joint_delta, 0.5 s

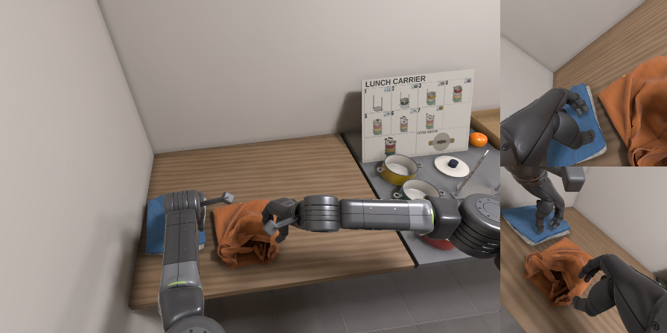R joints 94 2 -87 69 53 -69 72, 619 109 104, 3 15 -99, 100 6 4, 35, tips 15 21 125, 24 72 125, 6 72 126, -10 40 66, -22 39 60. L joints 99 26 -102 38 98 -48 5, 747 285 80, -1 -1 -100, -99 13 1, 36, tips 15 -21 125, 24 -72 125, 6 -71 125, -10 -40 66, -22 -39 60. Torso joints 220. Base. Camera 226 296 764, 68 -23 -69, -35 -93 -4

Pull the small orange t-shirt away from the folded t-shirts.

R484495501454490540474501t500500500i500501501m500500500r500500500l500500500 L499596532687509528458501t500500500i500500500m500499500r500500499l500500500
